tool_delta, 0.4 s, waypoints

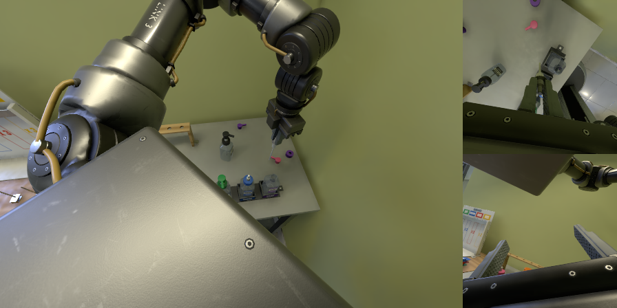R -55 445 123, -53 -50 68, 83 -47 29, 110. L 143 431 344, 0 100 1, 38 1 -93, 12. Base. Head 43 56. Camera 707, 0 83 55, 100 0 0

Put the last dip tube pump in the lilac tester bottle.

R500500500 L488561501499500484498 B500500500 E500500
